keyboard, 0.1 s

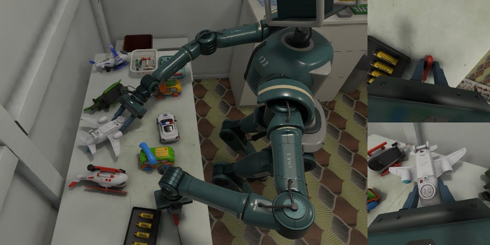R -263 820 633, -62 53 -57, -71 -8 70, 46. L -30 850 303, -1 100 0, 97 1 23, 24. Base. Camera 1614, 0 79 62, 100 0 0

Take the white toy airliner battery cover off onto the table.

R> x9 L> r10
